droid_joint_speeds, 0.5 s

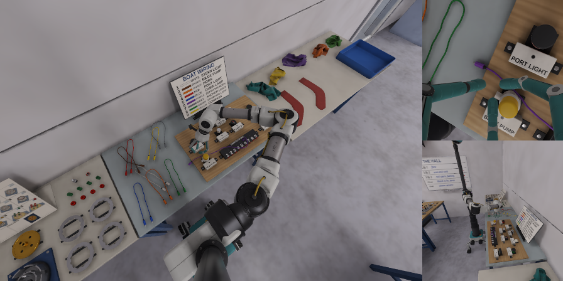R joints 88 70 -102 108 -83 65 -48, 442 -233 120, 3 29 -96, -12 -95 -29, 23, tips 0 -18 199, 16 9 199, -16 9 199. Torso joints 448. Base. Camera 31 -48 1102, 38 -27 -89, -59 -81 0

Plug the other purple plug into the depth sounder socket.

[-0.28, -0.11, -0.06, -0.32, 0.40, -0.22, -0.88, 0.87, 0.000, 0.000, 0.000, 0.000, 0.000, 0.000, 0.000, 0.000, 0.000, 0.000, 0.000, 0.000, 0.000]
